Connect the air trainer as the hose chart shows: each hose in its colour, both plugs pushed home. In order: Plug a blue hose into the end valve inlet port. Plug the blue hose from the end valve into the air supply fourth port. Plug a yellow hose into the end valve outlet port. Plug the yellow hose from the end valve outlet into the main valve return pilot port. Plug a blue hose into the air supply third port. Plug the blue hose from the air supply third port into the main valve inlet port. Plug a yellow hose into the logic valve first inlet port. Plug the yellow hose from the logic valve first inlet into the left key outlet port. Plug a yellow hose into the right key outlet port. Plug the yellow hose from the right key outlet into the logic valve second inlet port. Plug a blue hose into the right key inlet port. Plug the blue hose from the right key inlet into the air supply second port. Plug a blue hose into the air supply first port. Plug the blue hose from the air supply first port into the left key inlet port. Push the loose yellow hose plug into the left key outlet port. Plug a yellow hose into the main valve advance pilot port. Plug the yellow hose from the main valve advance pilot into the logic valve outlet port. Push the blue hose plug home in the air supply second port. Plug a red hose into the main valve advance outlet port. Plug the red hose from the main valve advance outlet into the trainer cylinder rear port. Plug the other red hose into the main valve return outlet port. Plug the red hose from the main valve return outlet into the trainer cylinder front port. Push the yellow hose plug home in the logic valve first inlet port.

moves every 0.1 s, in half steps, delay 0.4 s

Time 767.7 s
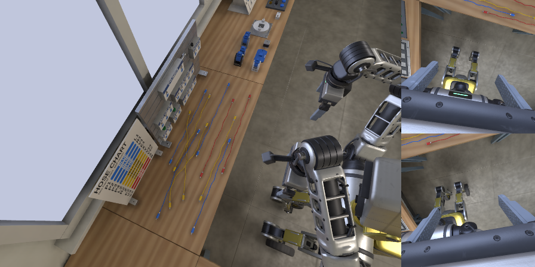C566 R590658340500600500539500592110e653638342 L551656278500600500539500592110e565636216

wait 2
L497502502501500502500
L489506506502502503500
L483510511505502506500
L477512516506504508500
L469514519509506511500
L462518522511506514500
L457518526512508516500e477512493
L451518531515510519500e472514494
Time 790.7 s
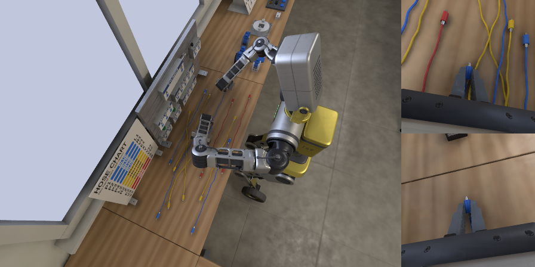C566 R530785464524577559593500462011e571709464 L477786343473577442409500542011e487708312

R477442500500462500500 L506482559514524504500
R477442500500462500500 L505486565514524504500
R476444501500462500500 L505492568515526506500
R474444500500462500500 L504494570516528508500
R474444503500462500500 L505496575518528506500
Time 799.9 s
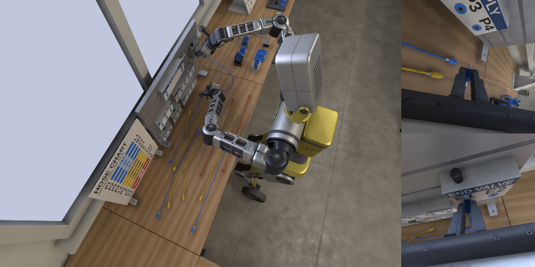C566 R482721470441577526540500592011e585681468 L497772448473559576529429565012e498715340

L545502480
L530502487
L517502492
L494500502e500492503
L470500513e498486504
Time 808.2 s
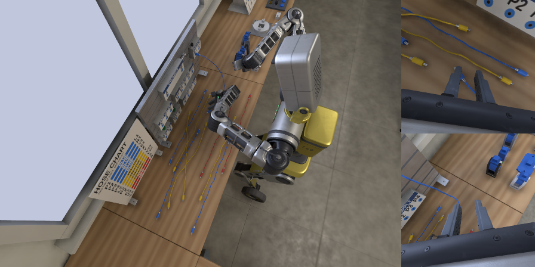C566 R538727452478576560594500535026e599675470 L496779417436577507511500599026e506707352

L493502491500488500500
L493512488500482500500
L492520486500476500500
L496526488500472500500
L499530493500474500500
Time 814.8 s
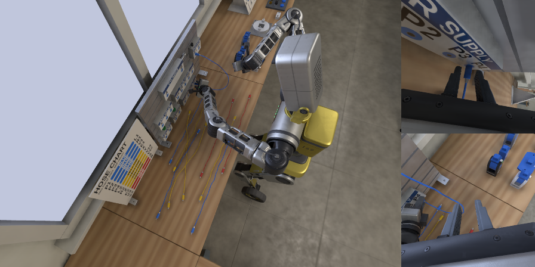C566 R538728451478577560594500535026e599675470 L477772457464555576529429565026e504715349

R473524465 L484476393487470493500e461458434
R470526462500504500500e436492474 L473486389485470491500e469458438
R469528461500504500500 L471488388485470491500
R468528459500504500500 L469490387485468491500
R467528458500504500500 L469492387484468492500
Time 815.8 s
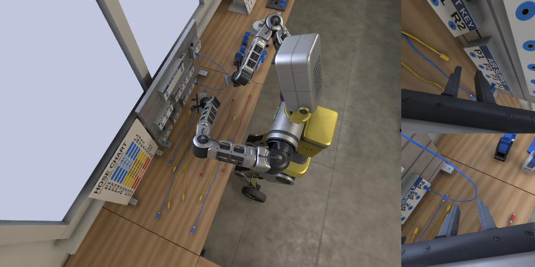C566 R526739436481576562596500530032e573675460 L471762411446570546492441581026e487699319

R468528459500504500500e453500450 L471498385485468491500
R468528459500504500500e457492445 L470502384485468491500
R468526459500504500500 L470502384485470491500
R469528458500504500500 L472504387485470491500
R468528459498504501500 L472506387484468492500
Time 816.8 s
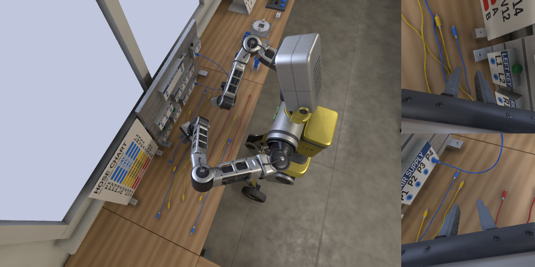C566 R508754413486576563598500522032e547682437 L455760348446584493439467573026e488692284

R471532459500504500500 L476516389485470494500
R470534462498504501500 L477520390487470493500
R472538464498504501500 L477522390487470493500
R474542467e489546457 L476522392487470493500e506508488
R477544470501502502500 L477526393487470493500
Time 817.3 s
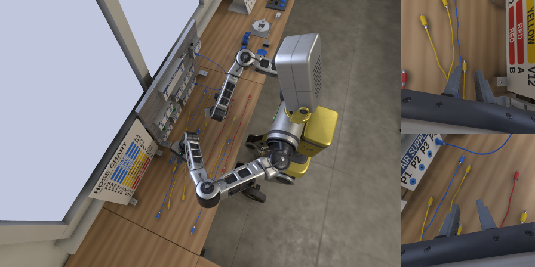C566 R500762402489576564598499518032e539690423 L448763317458585468419481556026e493693270

R483542478500504500500 L478532398487470493500
R489536486 L481542401485470494500
R494530492 L485544423488476494500
R498520497500502503500 L491542456491482495500
R500510500 L496530482493490498500
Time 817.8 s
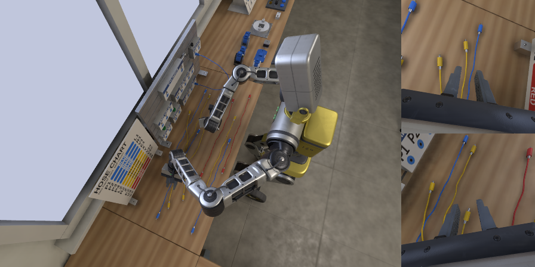C566 R492773392491576564599500514032e536702411 L442769287476582447405493532026e496696264

R500504500500500500500 L499512496497496500500
hold
hold
hold
hold
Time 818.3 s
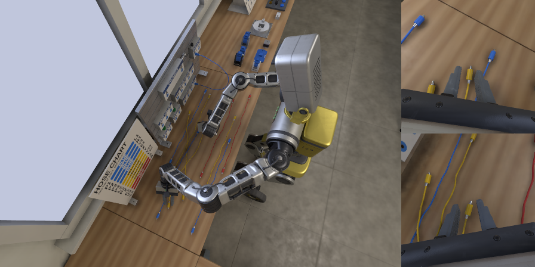C566 R491780390492577564599500512032e536707406 L439780269493577436401500512026e494702268

R497508502500494500500
R494516502500488500500
R493526501500484500500e503520508
R493532501500482500500e507532515
R494530502498488501500 L500502500
R497522500
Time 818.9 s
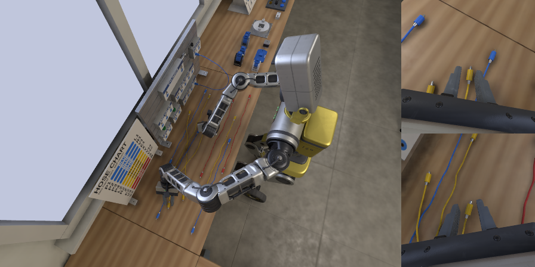C566 R491781390491577564599500514032e536707406 L439780269493576436401500511026e493702268

R500510500
hold
R500502500500500500468
hold
hold
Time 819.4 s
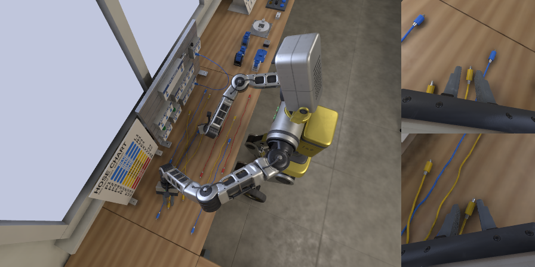C566 R489788391484577562597500525032e536713408 L439780269493576436401500512026e493702268

hold
hold
hold
L497502502500506500500
L495504504500514500500e505506491
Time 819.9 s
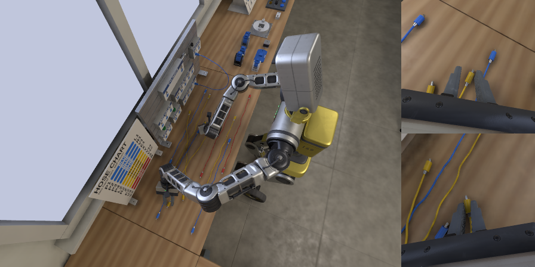C566 R489788391484577562597500525011e536713408 L439780269493576436401500512026e493702268

L495508504500524500500
L494512502500532500500
L492514503501536502500
L492516503501536502500
L492520503500536500500
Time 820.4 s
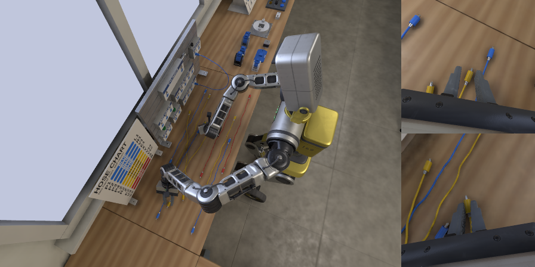C566 R489788391484577562597500525011e536713408 L438781270488576437402500519026e494702267

L495522504500532500500e515514478
L498522501500518500500e514520482
L499518498500506500500
hold
hold
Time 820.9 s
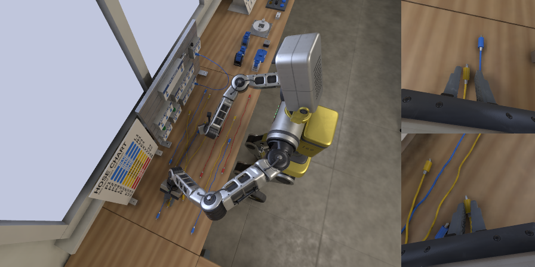C566 R489788391484577562597500525011e536713408 L436785271469576443412500547026e497702261

L500502500500500500473
hold
hold
hold
hold
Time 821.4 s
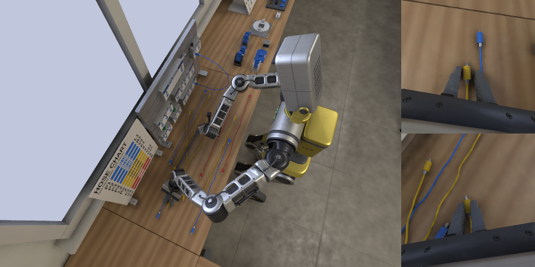C566 R489788391484577562597500525011e536713408 L436788271464576446416500555024e499705259

hold
R497484500500498500500 L502488509
R497464502498496501500 L506470521503504500500
R500434516495490504500 L512454544507510502500
R502412529493482508500 L518448568511516504500
R505404542493480508500 L521452582512520503500
R507406551493480508500 L525460590512522503500
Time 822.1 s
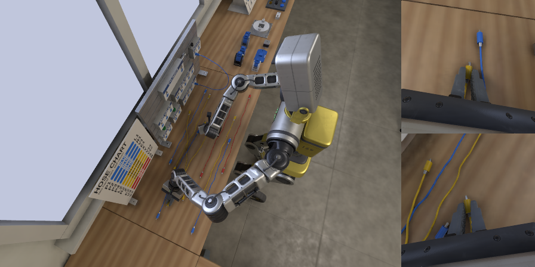C566 R489787390483577562597500526011e536712408 L437788271465576446416500555011e499705259

R509410557493478508500 L526468594512520503500
R510412561493478508500 L525472597512520503500
R511414563493478508500 L527476596512520503500
R512416564493478508500 L527478599514522504500
R512418567493478508500 L526478601514522504500e480488533
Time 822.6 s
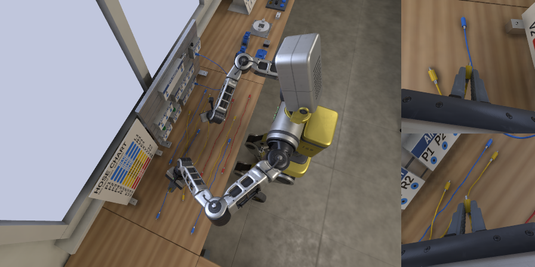C566 R489767398471578555592507539011e540694427 L441776287456580458425493565011e501701256

R513420569493480508500 L528480603514522504500e477486539
R515428567493480508500 L530480606515522503500
R512434564493482508500 L531480608515522503500
R511444563495484507500 L533480609514524504500
R509454559495484507500 L531480611514524504500
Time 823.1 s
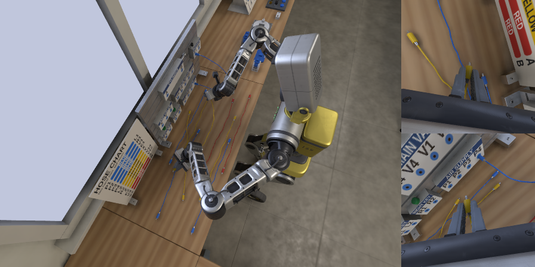C566 R493741416452578540579519558011e559679451 L449768317446582480441480578011e497699262

R509462557495486507500 L531478611515524503500e480492559
R508468555497488505500 L531478608515524503500
R508472552497488505500 L531478608514524504500
R507478551495488504500 L533478609514522504500
R506484549495488504500 L533478609515522503500
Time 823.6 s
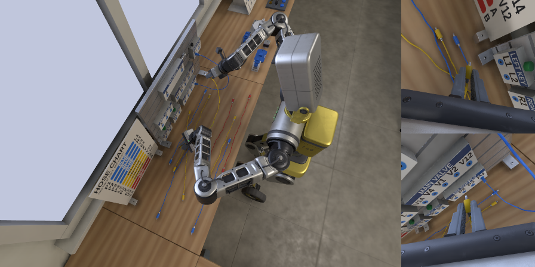C566 R496724434441577526566528570011e583676466 L457762347441580503460467586011e490698276

R504488548497490505500 L533478609515524503500
R506492546498490504500 L533478609514524504500e496498567
R506496546498490504500 L534476608514524504500e500496568
R505500545497492502500 L534476608517524505500e503500562
R504504540497492502500 L534476608517524505500
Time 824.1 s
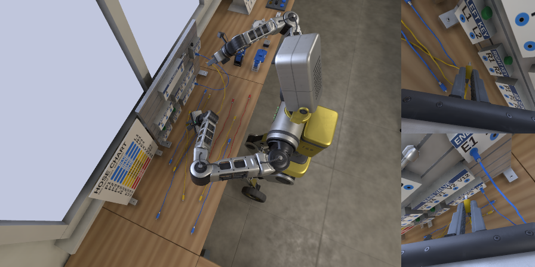C566 R498717448435575515556533576011e598681472 L466756377441576527480454587011e486698293

R504504540498492504500 L534476608515524503500
R505508542498492504500 L534478608514524504500
R502512539495490504500 L534476608514522504500
R501514537495492504500 L536476607515522503500
R501516537498492504500 L534476605517524505500
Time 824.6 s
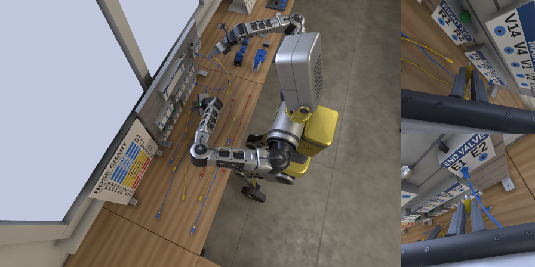C566 R499716460432573508549537579011e606685474 L474751404446570547500444583011e486698312

R502514534498492504500 L532476599515522506500
R503512526498494501500 L524482575511516504500
R501508517498496501500 L516488549507510502500
R501506507 L507494522503506500500
hold
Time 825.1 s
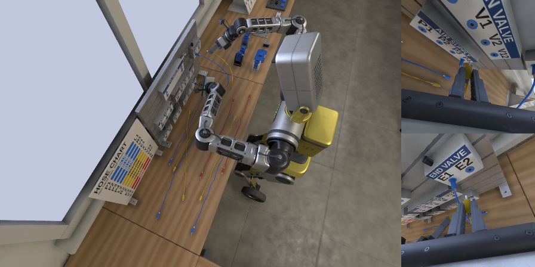C566 R500719471429570499540541582011e611690475 L484744437457559569521433571011e491700330

hold
hold
hold
hold
hold
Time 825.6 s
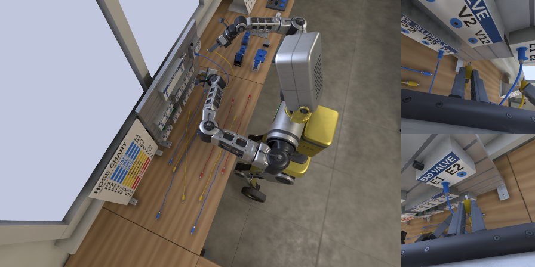C566 R500721475428569496537543583011e612691475 L489741449463554575529429565011e495701338

R484498505499498496500 L484502505
R470498511497496492500 L469502512
R464500513498496494500 L464504516
R466500514 L468502515502500499500
R471500512 L473498511
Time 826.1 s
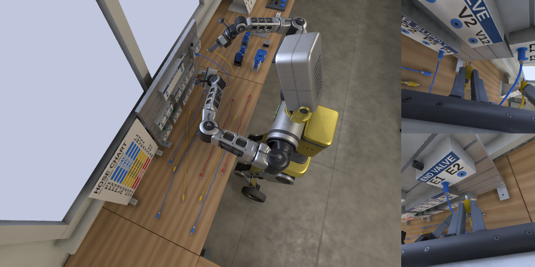C566 R500721475428569496537543583011e612691475 L488741449463554575529429565011e495701338

R477500510 L476498509
R482500509 L481500508
R483500508 L483500508
R483500508 L483500508
R481500508 L479500509
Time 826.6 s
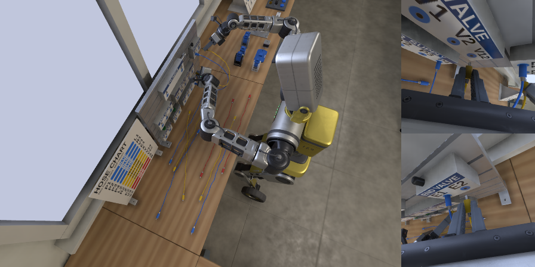C566 R492721479431572494536542583011e601690474 L480741453463554576528429565011e496702340

R477500510 L475500510
R475500510 L471500512
R475500510
R484500505
R494500502 L491500502
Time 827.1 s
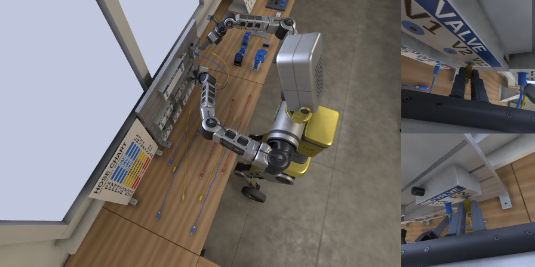C566 R488721481432573493537542583011e596690474 L477741454464555576528429565011e497701342

R503500498 L502500499
R505500496 L503500498
R505498496
hold
hold
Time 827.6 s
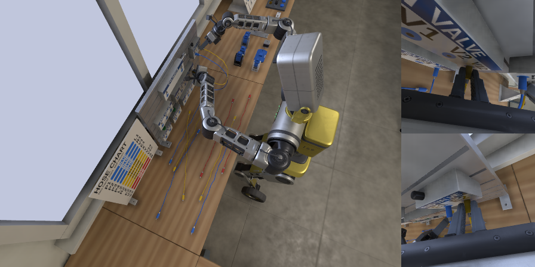C566 R487721481432573493537542583011e595690473 L475741455464555576528429565011e497701342

R503498498500500500515 L500500497498500501515
hold
L502498499500500500500
hold
R503498500 L502494493
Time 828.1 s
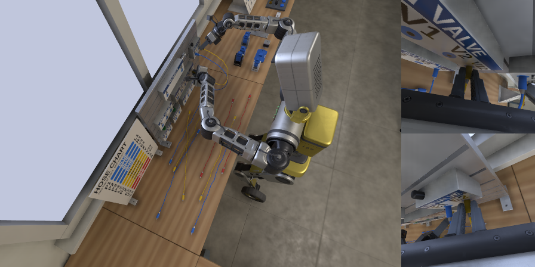C566 R487721481431572494536542583014e596690474 L475741455463554576528429564011e497702342

R510490500 L510484480
R520480502e517486499 L518474455496496501500e478470466
R531468504500504497500e527480499 L520468426486488501500
R542466495505512493500e536484500 L519472404478482502500
R551476478509522493500e541484501 L513482390476480501500
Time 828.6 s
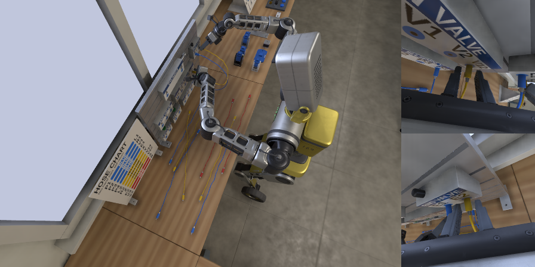C566 R488721481431572494537542583026e597690474 L476740453463554576528429565026e497701341

R555494460513528490500 L505490384473478501500
R552508446511528489500 L501494382473478501500
R547518440511530489500 L501496382473478501500
R545524437513530487500 L503496381473478501500
R545524434513530487500 L503496381473478501500
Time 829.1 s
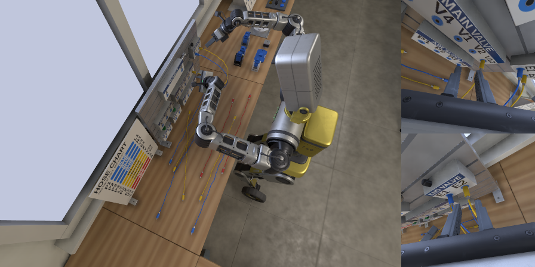C566 R499714478434575506548536580026e605686474 L481734430453564561520441578026e491690328

R544524433511530489500 L503496381472478499500
R543524435511530489500e457466488 L503496381472478499500e504466453
R545524434511530489500 L503494381473478501500
R545522434511530489500 L504492379473476501500
R545524434510530487500 L504494379473476501500
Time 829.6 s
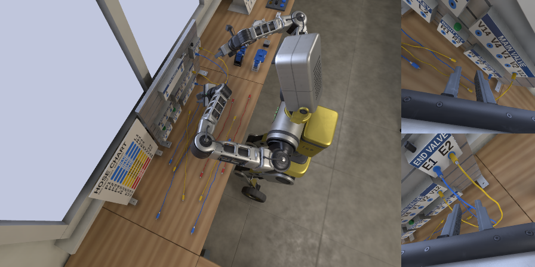C566 R512719461447579532572520567026e607682473 L482732398443575533503461592026e489681314

R541522442509528488500 L503494381473478501500
R534516453508522491500 L504492382473478501500e513480449
R526512465508516494500e454478470 L506492398476482501500e519470457
R517508476505510496500e470476475 L504494428483486501500e516472469
R509504488500506497500e486482486 L502496458489490499500e509484483
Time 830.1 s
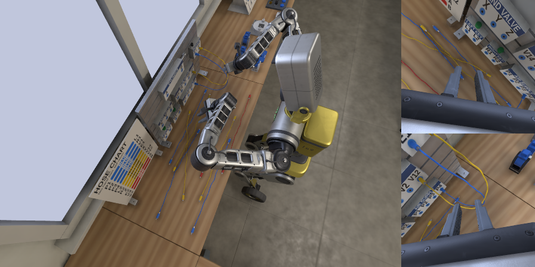C566 R524725443468578553589506545026e592673468 L483730365438578502484484597026e491674300

R502502496 L502500483494496499500
hold
R500500500
hold
B500500504
